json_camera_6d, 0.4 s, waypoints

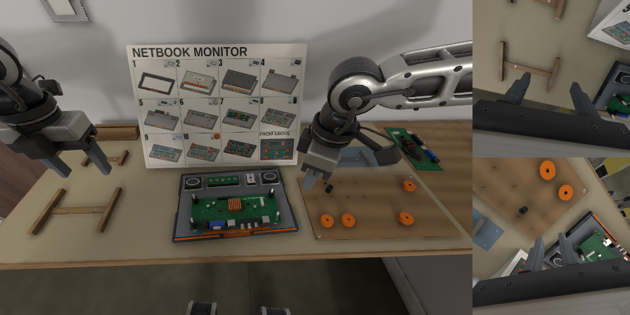R 160 46 407, 1 68 73, -49 64 -59, 26. L -305 23 377, 0 68 73, 100 -6 6, 70. Base. Head 4 47. Camera 1256, 0 -68 -73
{"right": {"position": [0.160, 0.046, 0.407], "rotation": [0.870, 0.358, -0.340, -0.494, 0.638, -0.591], "gripper": 0.026}, "left": {"position": [-0.305, 0.023, 0.377], "rotation": [-0.083, -0.730, 0.679, 0.997, -0.060, 0.057], "gripper": 0.070}, "base": [0.000, 0.000, 0.000], "head": [0.066, 0.821]}

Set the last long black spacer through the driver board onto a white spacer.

{"right": {"position": [0.223, 0.045, 0.424], "rotation": [0.555, 0.608, -0.568, -0.832, 0.406, -0.379], "gripper": 0.026}, "left": {"position": [-0.305, 0.023, 0.377], "rotation": [-0.083, -0.730, 0.679, 0.997, -0.060, 0.057], "gripper": 0.070}, "base": [0.000, 0.000, 0.000], "head": [0.066, 0.821]}
